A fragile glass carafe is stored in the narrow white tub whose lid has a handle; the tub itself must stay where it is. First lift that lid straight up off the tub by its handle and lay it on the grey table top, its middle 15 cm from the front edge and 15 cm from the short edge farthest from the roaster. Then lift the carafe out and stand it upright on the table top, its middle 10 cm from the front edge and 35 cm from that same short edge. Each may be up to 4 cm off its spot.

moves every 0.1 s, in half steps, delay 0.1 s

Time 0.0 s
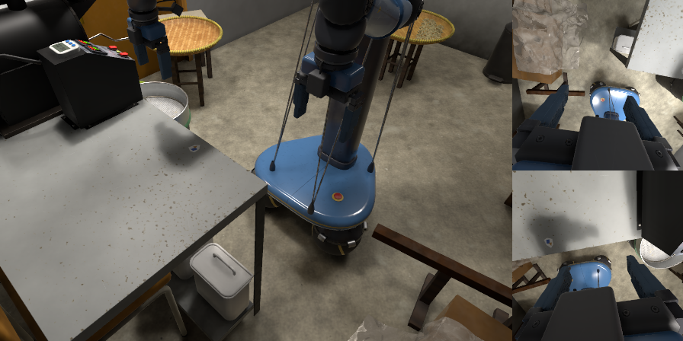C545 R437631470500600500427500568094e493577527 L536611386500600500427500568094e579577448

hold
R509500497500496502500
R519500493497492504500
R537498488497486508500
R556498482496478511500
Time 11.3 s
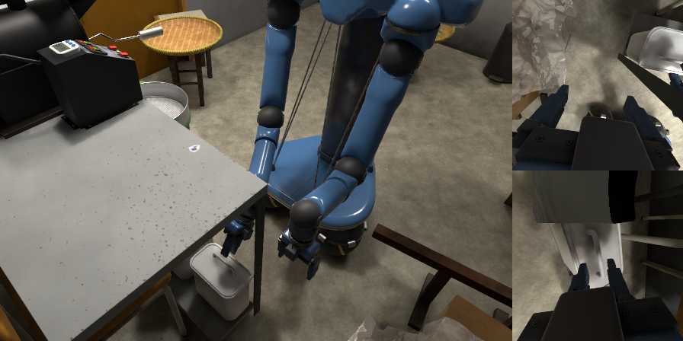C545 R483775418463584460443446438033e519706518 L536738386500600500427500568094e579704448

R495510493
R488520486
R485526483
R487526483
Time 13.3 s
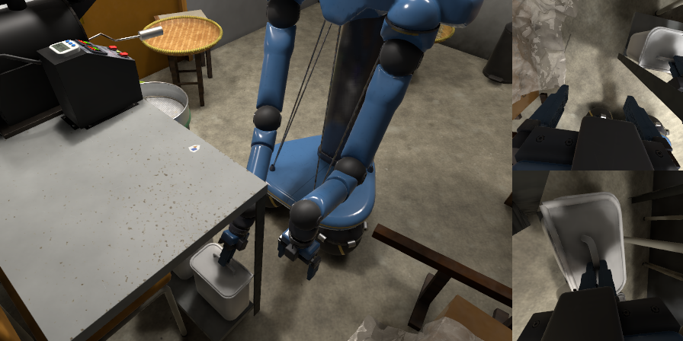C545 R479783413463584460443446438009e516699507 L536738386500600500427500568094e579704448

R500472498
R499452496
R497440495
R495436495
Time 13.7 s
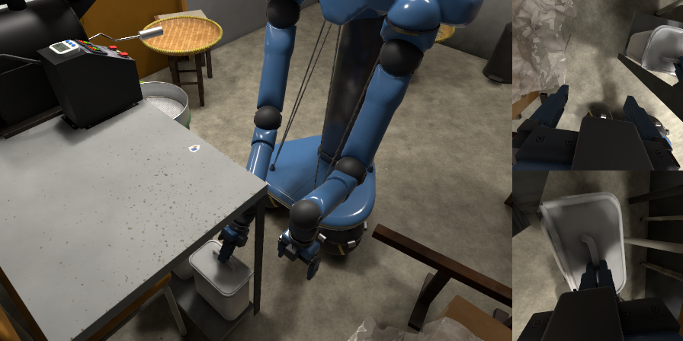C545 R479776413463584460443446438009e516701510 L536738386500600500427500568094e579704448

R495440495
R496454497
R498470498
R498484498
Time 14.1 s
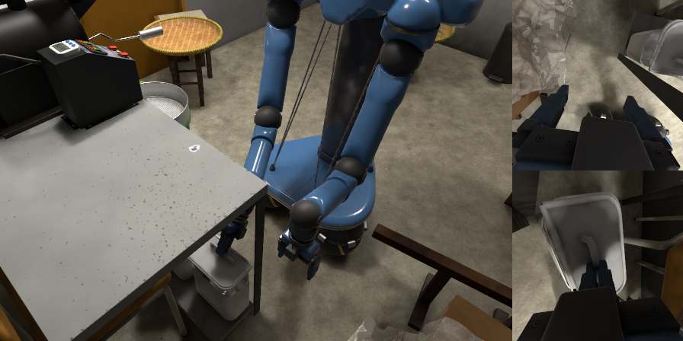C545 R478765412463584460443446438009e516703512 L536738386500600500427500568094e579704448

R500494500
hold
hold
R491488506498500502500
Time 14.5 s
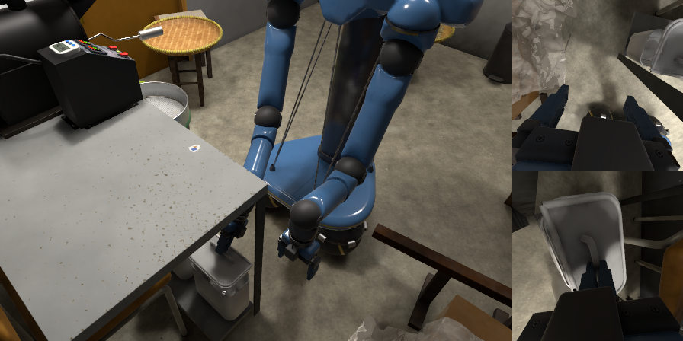C545 R478763412463584460443446438009e516703513 L536738386500600500427500568094e579704448

R477472514497500504500
R464454528495500503500
R460440540495500505500
R487438559495500507500
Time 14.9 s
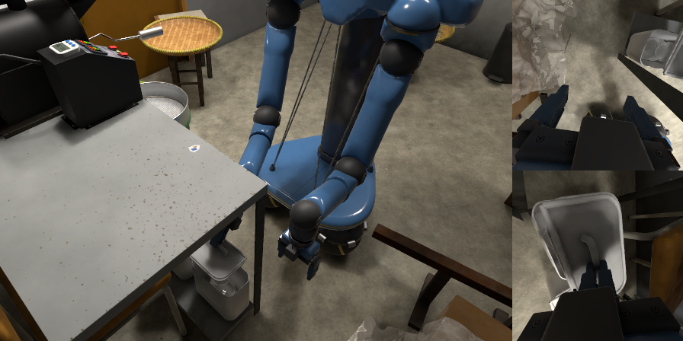C545 R472756416462582458444443440009e516706517 L536738386500600500427500568094e579704448

R519442573495502507500
R549454578495502505500
R565462577495502503500
R572464576495502503500
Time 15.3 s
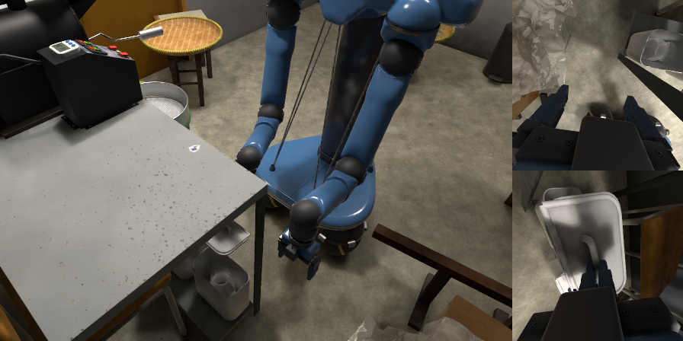C545 R478744432458579455446438442009e520713532 L536738386500600500427500568094e579704448

R572460574497500506500
R567448567495500505500
R561432558495502505500
R551416546495502505500
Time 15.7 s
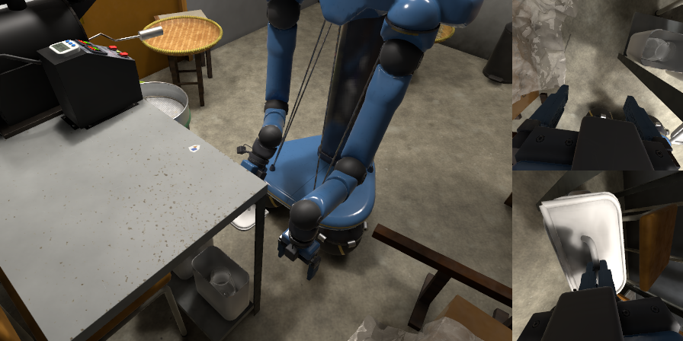C545 R492733447455575452448434445009e526717549 L536738386500600500427500568094e579704448

R539406533495500507500
R525398521493500507500
R517390509493500505500
R512386502495500505500
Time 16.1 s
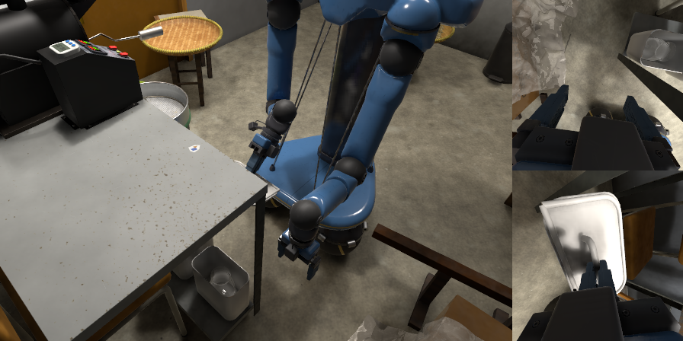C545 R499715454452571449451430448009e527717550 L536738386500600500427500568094e579704448

R508386499495502507500
R507386497490502510500
R505386497485500514500
R499384492483500517500
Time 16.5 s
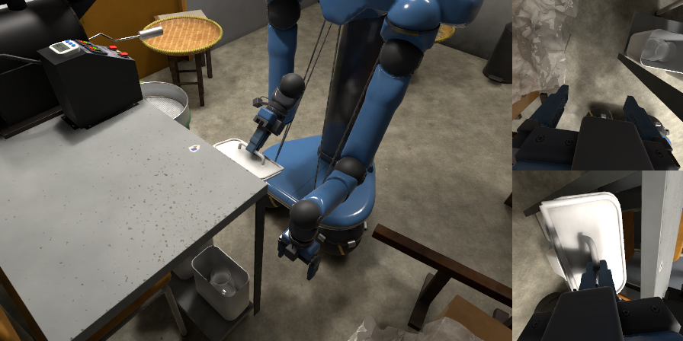C545 R501687454447564445456423453009e529714536 L536738386500600500427500568094e579704448

R494386487483500517500
R481396472485500514500
R466408453490500508500
R449434436500500502500
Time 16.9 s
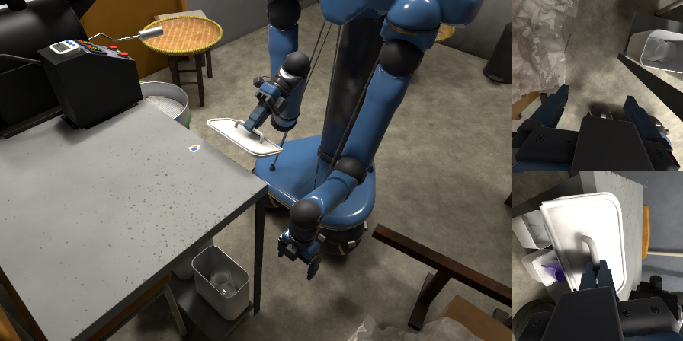C545 R499664449441552438464414462009e531708520 L536738386500600500427500568094e579704448

R438462426505500495500
R433482421508500491500
R431496420510500488500
R429504420515500486500
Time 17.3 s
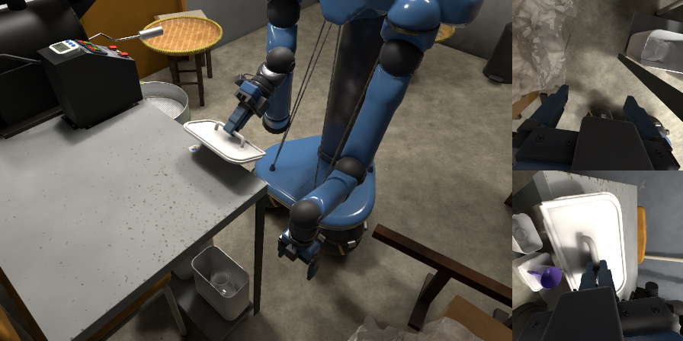C545 R485656433443557441461418459009e523696503 L536738386500600500427500568094e579704448

R431508420517498483500
R433516423520498479500
R436526427522500478500
R448536442522500478500
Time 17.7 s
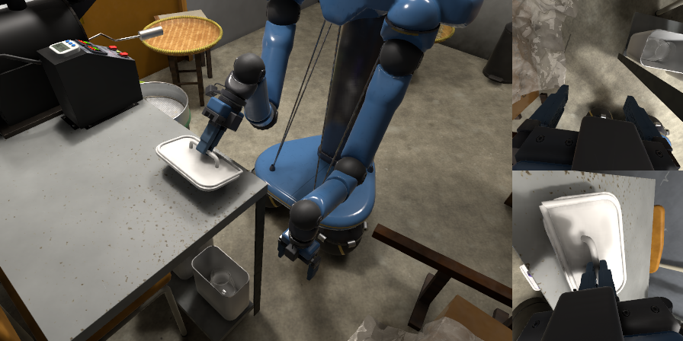C545 R472658418451570449452429449009e511683491 L536738386500600500427500568094e579704448

R461538458520500481500
R478536476510500488500
R492534488505500493500
R498524498
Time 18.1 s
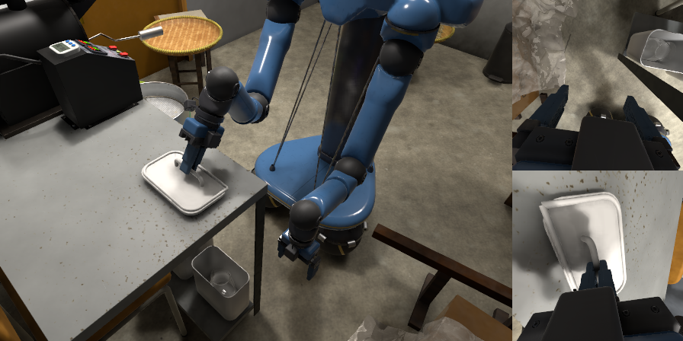C545 R462666408461583460443444440009e503672486 L536738386500600500427500568094e579704448

hold
R502502500
hold
R502502500500500500522
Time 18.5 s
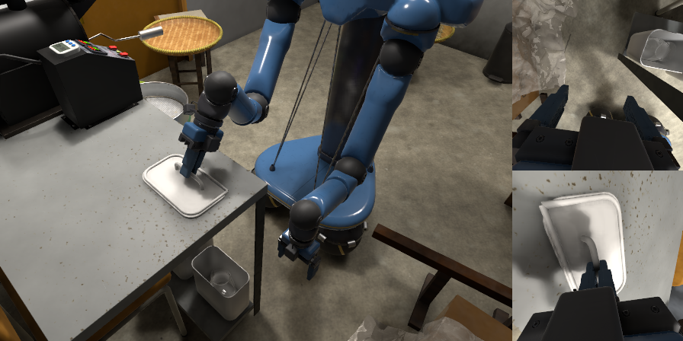C545 R462668408462584460442445440009e503673487 L536738386500600500427500568094e579704448

hold
hold
hold
R500500500
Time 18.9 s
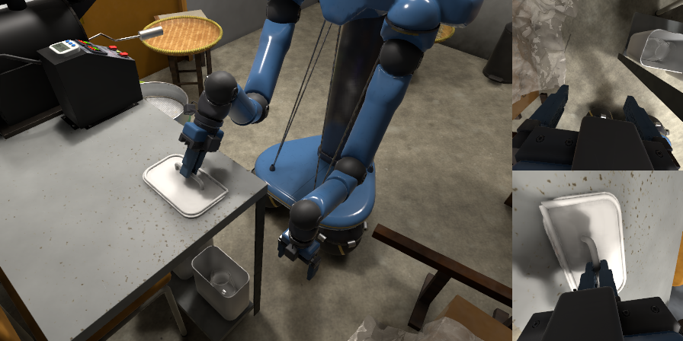C545 R462668408462584460442445440011e503673487 L536738386500600500427500568094e579704448

hold
hold
hold
R505484505497500504500
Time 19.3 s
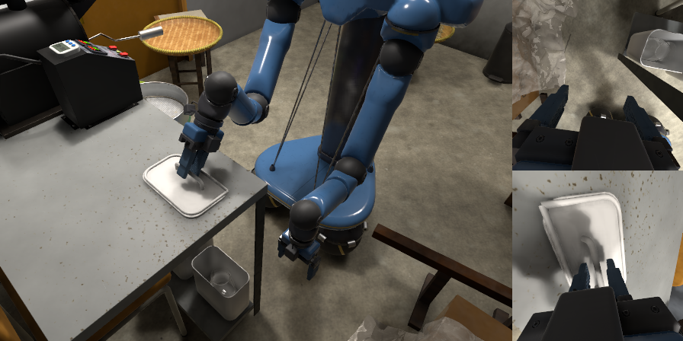C545 R462668408462584460442445440031e503673487 L536738386500600500427500568094e579704448

R512468512493500507500
R520456522486500512500
R528452534481502515500
R540464548475508514500
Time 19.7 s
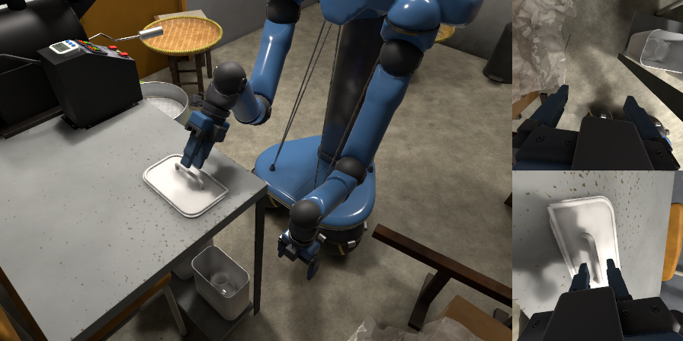C545 R466661411457578454446437444031e505675487 L536738386500600500427500568094e579704448

R552480560470514511500
R561490570468516506500
R566494575469516503500
R567496579472516499500
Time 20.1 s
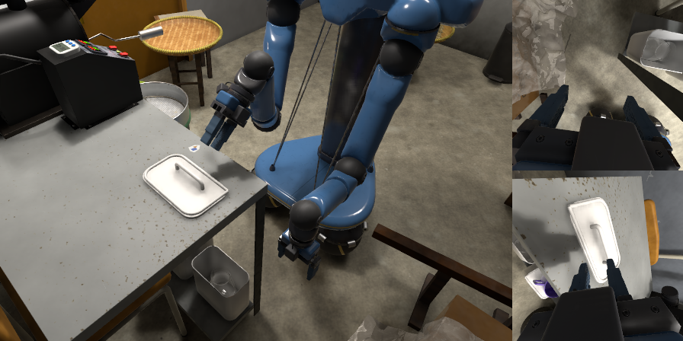C545 R477657425447563443446423465031e514688495 L536738386500600500427500568094e579704448

R569500580472518495504
R566514575474520489500
R561532568476520486511
R549554554481522480500
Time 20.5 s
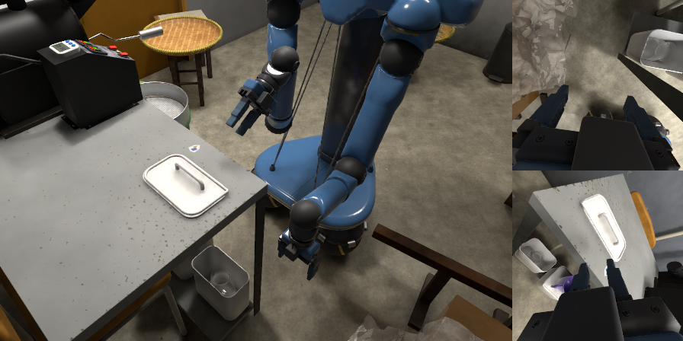C545 R490657440443554438440421487031e525700507 L536738386500600500427500568094e579704448

R536572539487522473508
R522586522493522470500
R512596510497520469508
R508598503500520467500
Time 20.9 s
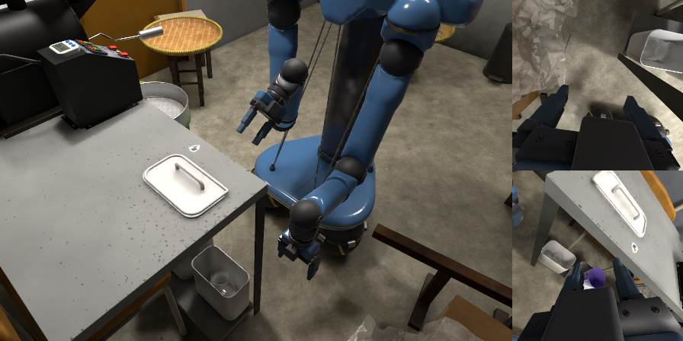C545 R499675449443559443425434507056e530709521 L536738386500600500427500568094e579704448

R506596501502520468508
R506594501504520468500
R506594501502520468509
R504600499499520471500
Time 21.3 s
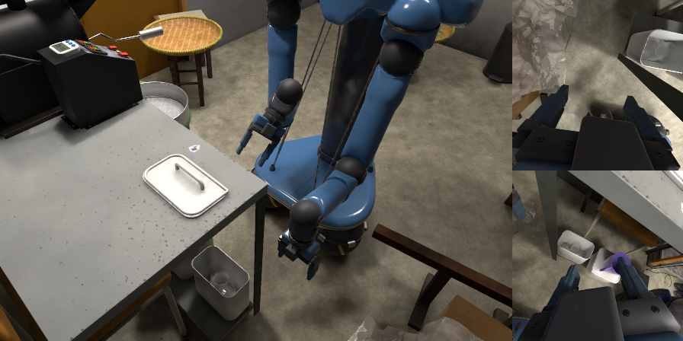C545 R500696449451573452413454519073e528712530 L536738386500600500427500568094e579704448

R499604494494522475507
R494604487492524476500
R487602479492524478505
R479600468493524481500
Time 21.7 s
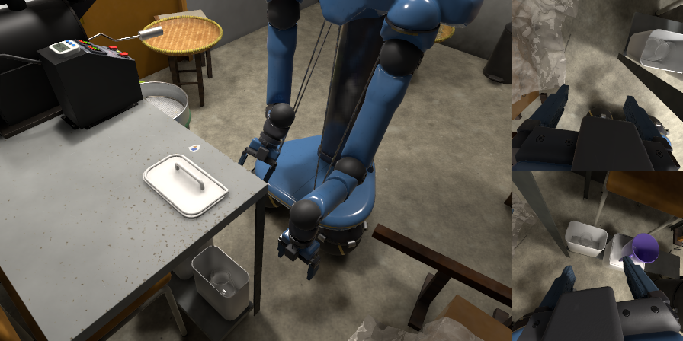C545 R499719447458579457411472536087e527715539 L536738386500600500427500568094e579704448

R471594460493522482500
R464584451493520484500
R459578444495518485500
R454570439496516487500
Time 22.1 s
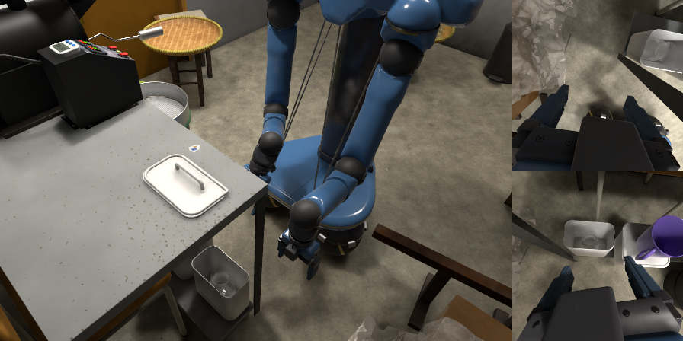C545 R493739438461583460416486552087e525715538 L536738386500600500427500568094e579704448

R451566436496516489500
R449564434496516489500
R451566434496514489500
R456568437496512491500
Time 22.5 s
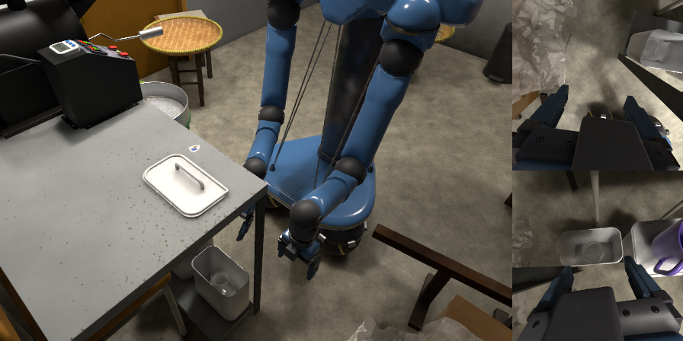C545 R482755424464586463422495563087e520711526 L536738386500600500427500568094e579704448

R464568441497510493500
R473564446
R482560454498502498500
R490548466
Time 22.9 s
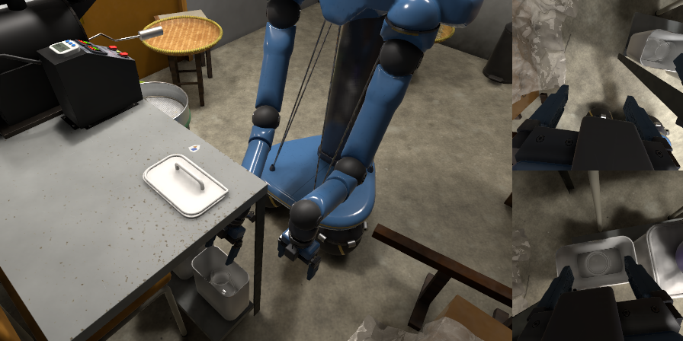C545 R475771412466587464426499568087e515701510 L536738386500600500427500568094e579704448

R496530477
R500514488
hold
hold
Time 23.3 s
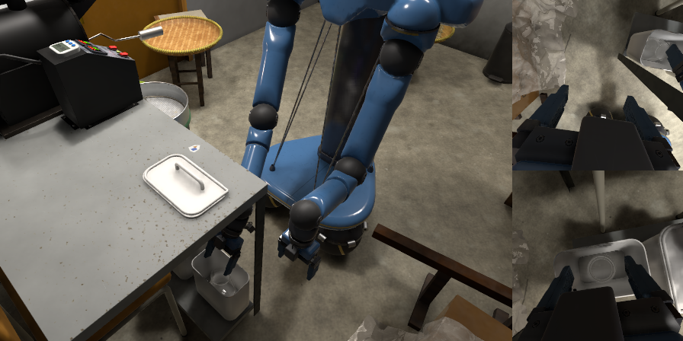C545 R474777408466587464427500568087e512692500 L536738386500600500427500568094e579704448

hold
hold
hold
R498502500 L500502500
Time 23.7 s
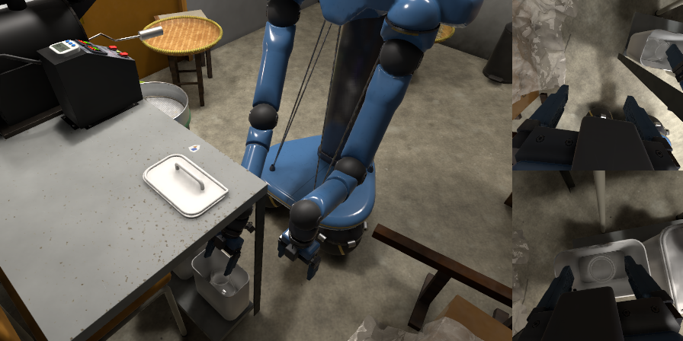C545 R474777408466587464426500568087e512692500 L536738386500600500427500568094e579704448

R498512500e500514500 L500512500e500514500
R500528498e502534502 L502528500e500532500
R502544500e500544500 L502542500e500544500
R500550498e499536492 L500552500e502544502
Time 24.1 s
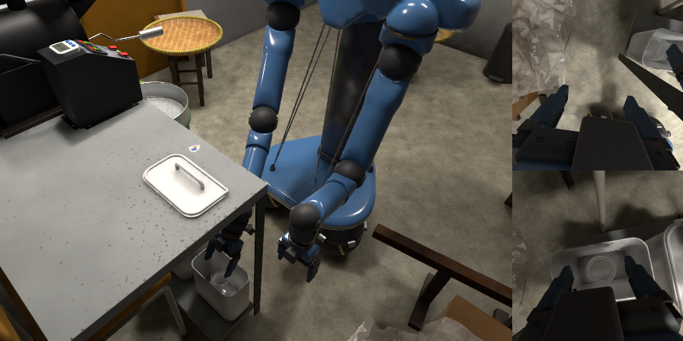C545 R474781408466587464426500568087e512695500 L536741386500600500427500568094e579708449

R500550500e498532489 L500552500e502544502
R500546500e499534494 L500546500e502542502
R500540500e500542500 L500538500e500540500
R500538500e500544502 L500538502e500542500
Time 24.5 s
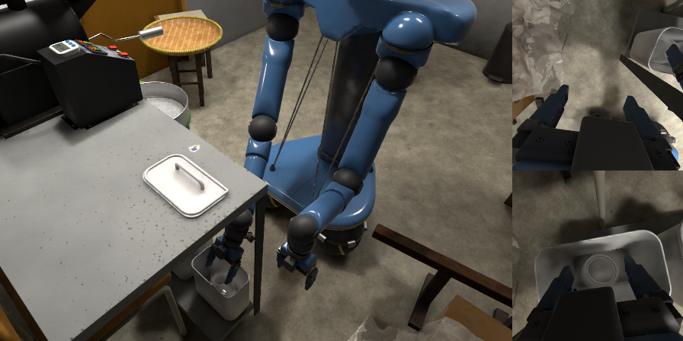C545 R474793408466587464426500568087e511703498 L536753386500600500427500568094e579717449

R500540500e500542502 L500538500e500540500
R500538500e501544504 L500536500e500540500
R500528500e504554513 L500528500e498540498
Re502536511 L500514500
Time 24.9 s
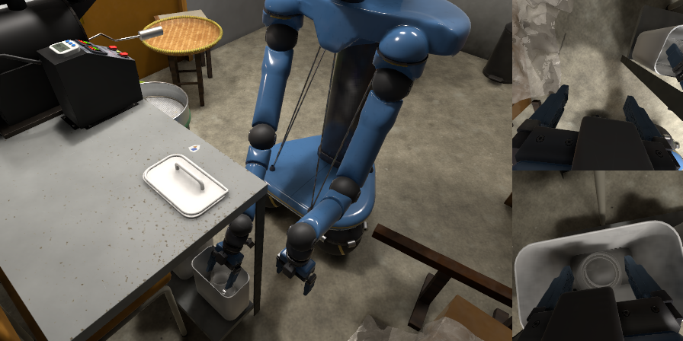C545 R474801408466587464426500568087e511713498 L536762386500600500427500568094e579726449

R500502500 L500502500
hold
hold
hold
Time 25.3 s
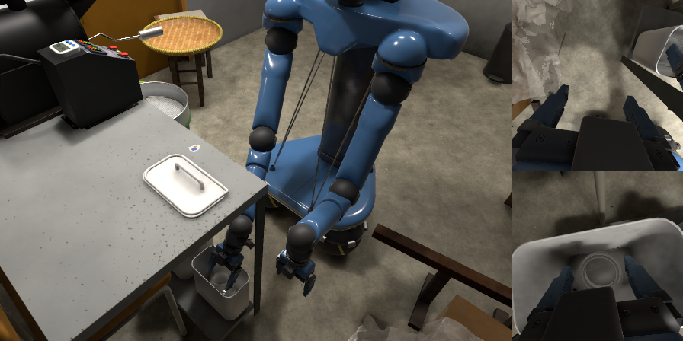C545 R474802408466587464426500568087e512717500 L536762386500600500427500568094e579729448

R500500500500500500495
hold
hold
hold
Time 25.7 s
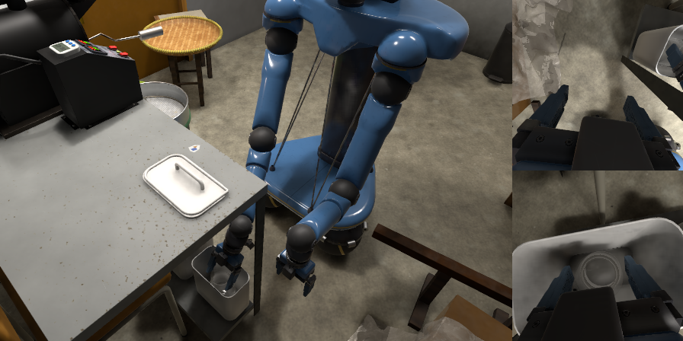C545 R474802408466587464426500568087e512717500 L536762386500600500427500568094e579729448

R500498500500500500495
hold
R500500500500500500495
hold
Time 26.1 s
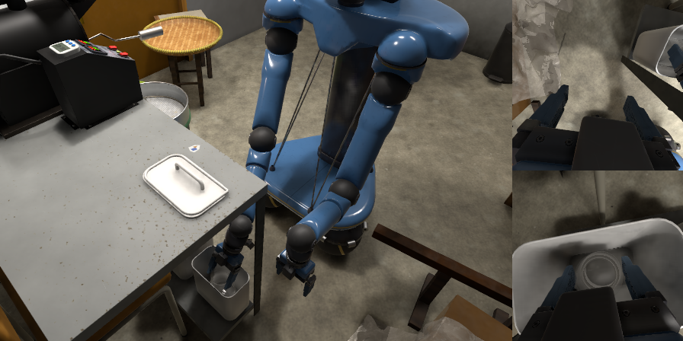C545 R474802408466587464426500568073e512717500 L536762386500600500427500568094e579729448

R500500500500500500495
hold
hold
hold
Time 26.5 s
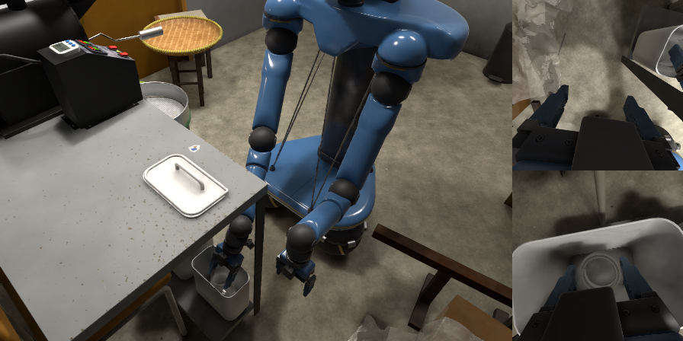C545 R474802408466587464426500568072e512717499 L536762386500600500427500568094e579729448

R500498500500500500495 L500498500
R500490500e502494502 L500492500e500492500
R500480500e502482502 L500480500e500480500
R500466498e500470500 L500468500e500470500
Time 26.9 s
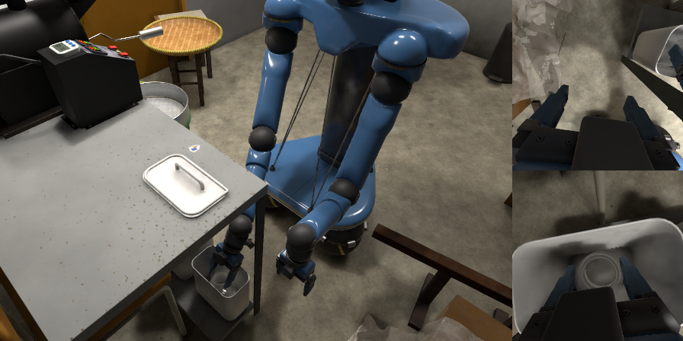C545 R474802408466587464426500568072e512717500 L536762386500600500427500568094e579729448

R500456500e501468504 L500460500e500462500
R500448500e503470509 L500452500e498458500
R500448500e502470511 L500450502e498458498
R500454500e501466504 L500454502e500460500
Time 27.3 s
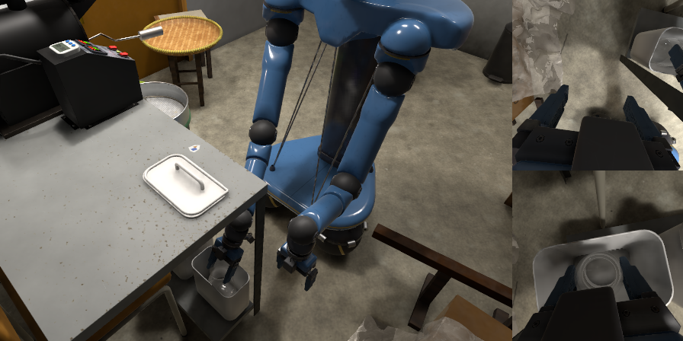C545 R474791408466587464426500568072e512710501 L536752386500600500427500568094e579721448

R500458500e502462502 L500460500e500460500
R500462500e500460500 L502464500e500460500
R500460500e502462500 L502460500e500460500
R500460500e500460500 L500460500e500460500
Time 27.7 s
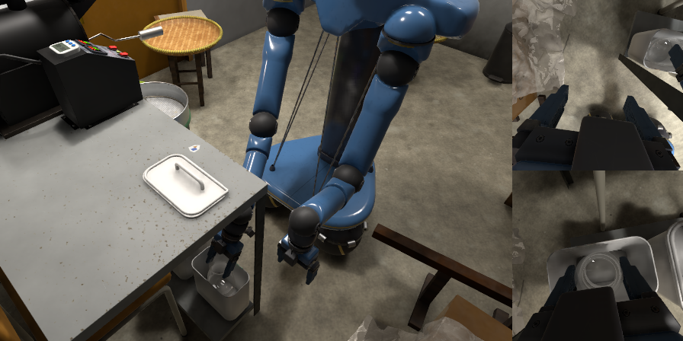C545 R474783408466587464426500568072e512702501 L536743386500600500427500568094e579712448

R502458500e502462502 L500460500e500460500
R500460500e502462502 L500462502e500460502
R500458500e502462502 L500460502e500460500
R500460500e500460500 L500460500e500460500
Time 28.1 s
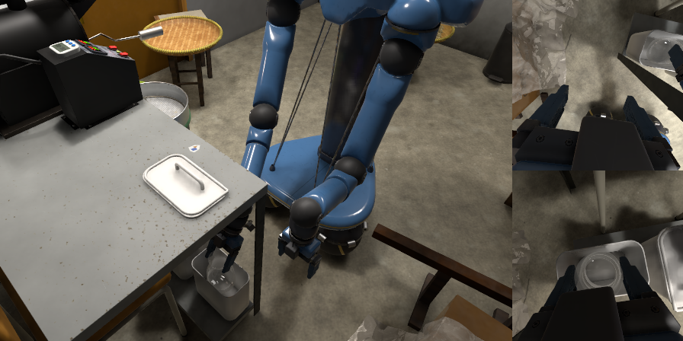C545 R474774408466587464426500568072e512693501 L536734386500600500427500568094e579703448

R500458500e500460500 L500460500e500460500
R500458500e502462502 L502460500e500460500
R500458500e502462502 L502460500e500460500
R502460500e502462502 L500460500e500460500
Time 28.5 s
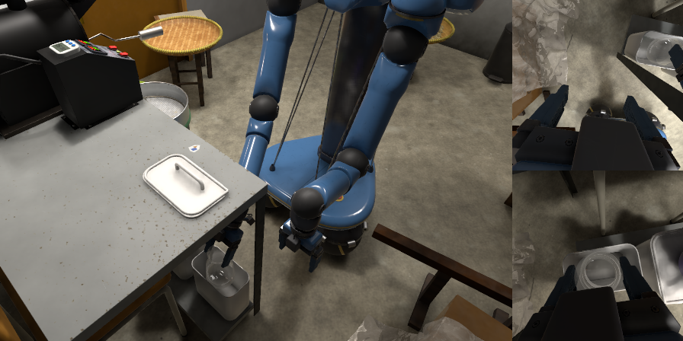C545 R474765408466587464426500568072e512684501 L536725386500600500427500568094e579695448

R500460500e502462500 L500460500e500460500
R500462500e500460500 L500462502e500462502
R500460500e500462500 L500462502e500462500
R500462500e500462500 L500464500e500462500
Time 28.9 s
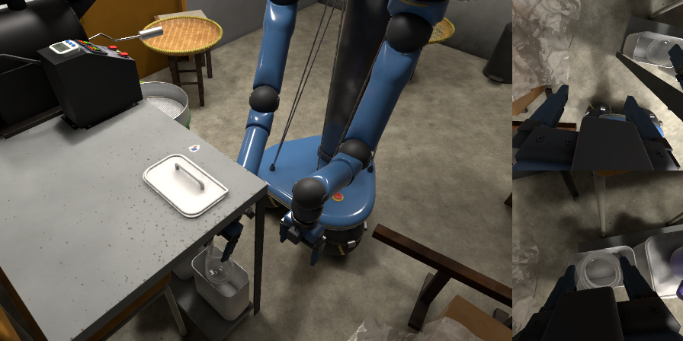C545 R474757408466587464426500568072e512676501 L536717386500600500427500568094e579686448

R500470500e499456496 L500470500e502464502
R500480500e499464494 L502482500e504474503
Re499482496
hold
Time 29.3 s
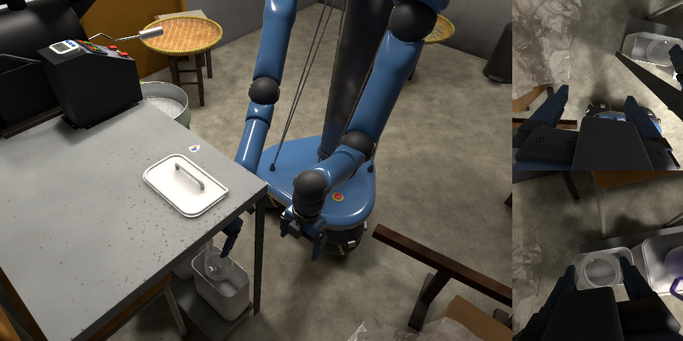C545 R474752408466587464426500568072e512667500 L536712386500600500427500568094e579679448

hold
hold
hold
R507496516
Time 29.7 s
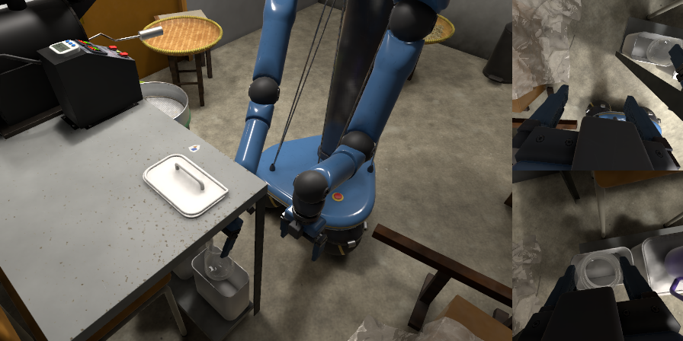C545 R474752408466587464426500568072e512666500 L536712386500600500427500568094e579679448

R515496531
R525496551
R535492563
R548494574
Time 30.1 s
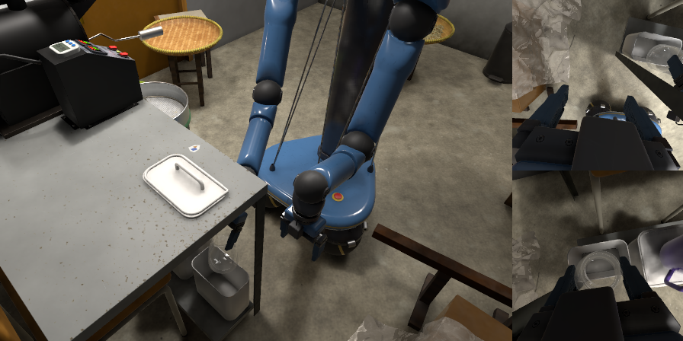C545 R477751414466587464426500568072e515675510 L536712386500600500427500568094e579679448

R556490571498502502500
R561488568
R562482564
R555462557
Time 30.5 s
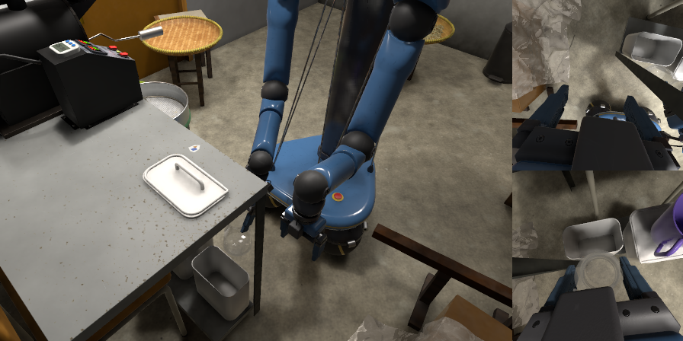C545 R489750430466587463427500568072e522687530 L536712386500600500427500568094e579679448

R546442549
R534424535
R523412520
R513404508
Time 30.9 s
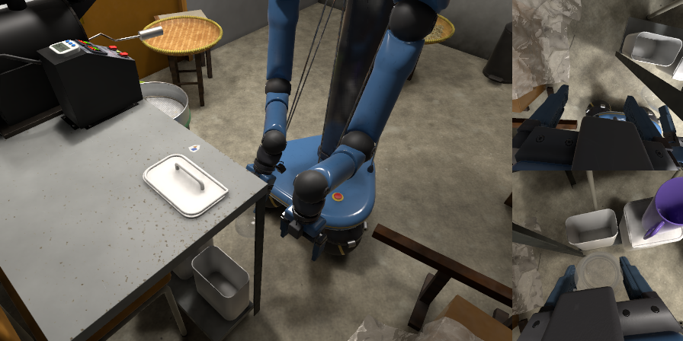C545 R499738441466586463427500568072e526690543 L536712386500600500427500568094e579679448

R506402503
R502402500
R502402498
R500402498
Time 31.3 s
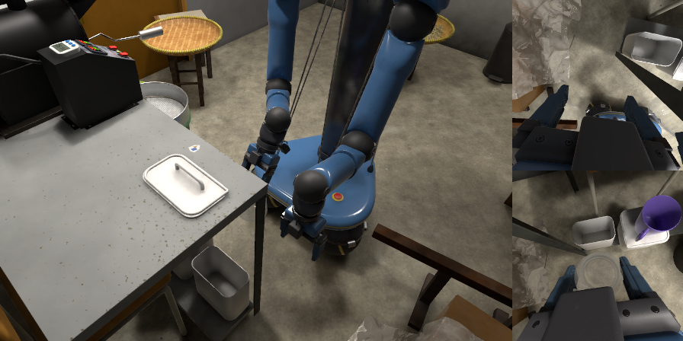C545 R501715443466587464427500568072e526690541 L536712386500600500427500568094e579679448

R500402498
R500406498
R500416498
R500436498
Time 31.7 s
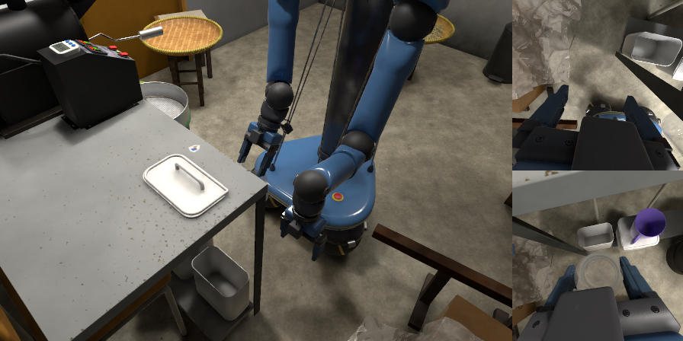C545 R501695444466587463427500568072e526688533 L536712386500600500427500568094e579679448

R500458498
R500478498
hold
hold
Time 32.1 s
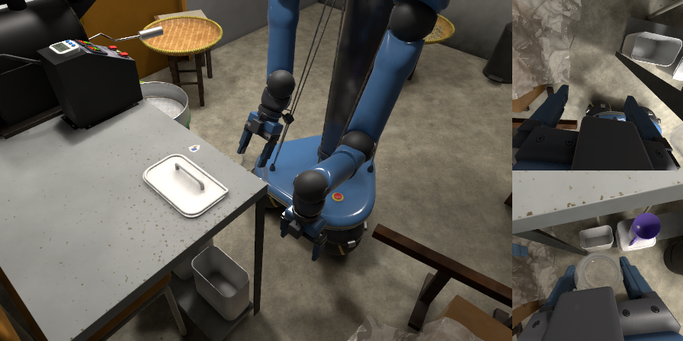C545 R501688443466587463427500568072e525686528 L536712386500600500427500568094e579679448

hold
R500496502 L500496500
R500488502e500490500 L500490500e500490500
R500478500e500478500 L500480500e500480500
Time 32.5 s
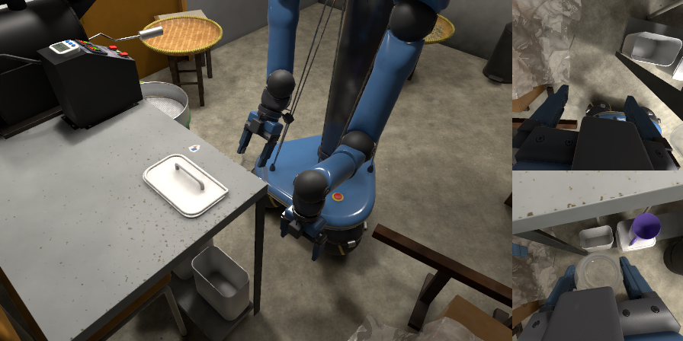C545 R501688443466587464427500568072e525686528 L536712386500600500427500568094e579679448

R502468500e500468500 L500470502e500468500
R502460500e500462500 L500460502e500462500
R500450500e501458496 L500452500e498458498
R500446500e499456492 L500446500e498458498
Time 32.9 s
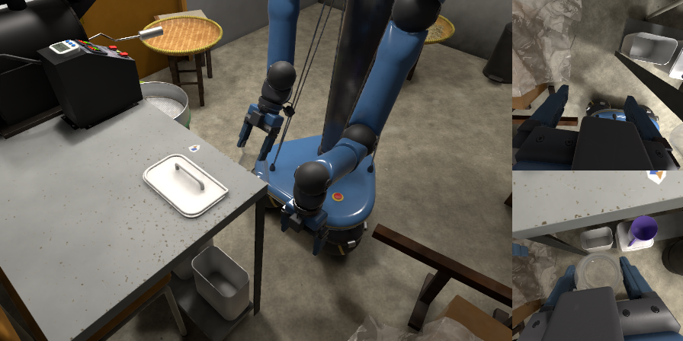C545 R501680443466586463427500568072e525680528 L536704386500600500427500568094e579672448

R500452500e501458496 L500452500e498458498
R502456500e500460500 L500458500e500460500
R502458502e500460500 L502460500e500460500
R500456502e500460500 L502458500e500460500
